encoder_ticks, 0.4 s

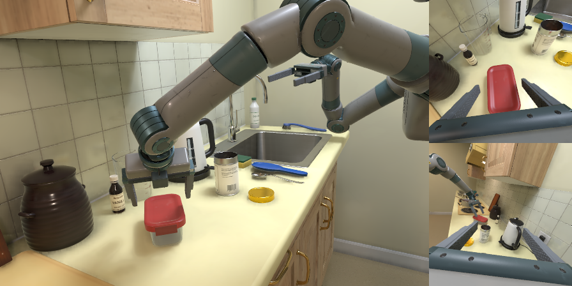R joints 47 23 -27 141 -126 72 16, 530 20 1247, 50 85 -18, 87 -49 8, 128. L joints -53 127 -6 61 19 58 -108, 644 636 1021, 42 -47 -78, -74 -67 0, 119. Torso joints 753. Camera 165 1175 1339, 49 -83 -26, -87 -49 -6
2586,2313,1738,3650,614,2863,2232,128,1439,3492,1976,2743,2267,2710,822,119,753

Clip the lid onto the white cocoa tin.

2702,2103,1526,3652,396,3185,2483,128,1458,3477,1943,2557,2247,2903,863,119,753
